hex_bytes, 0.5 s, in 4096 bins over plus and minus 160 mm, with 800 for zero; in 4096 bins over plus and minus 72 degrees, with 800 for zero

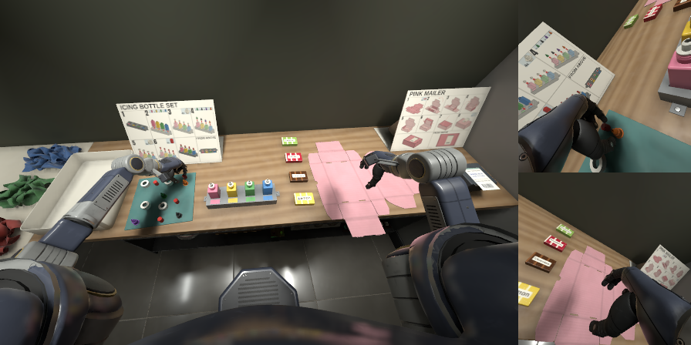R 372 494 334, 0 100 0, 18 0 98, 68, tips 15 5 125, 24 88 125, 6 89 125, -10 41 66, -21 39 60. L -350 646 428, 0 100 0, -45 0 -89, 18, tips 15 -24 124, 15 -70 125, 6 -44 74, -10 -40 66, -22 -39 59. Base. Camera 711, 0 82 57, 100 0 0

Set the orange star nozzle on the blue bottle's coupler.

8008008008008008004AD8008008008008008008008008008008008008008008007EE7FF86E7FE803828D16800800800800800800800800800800800800800800800800800800
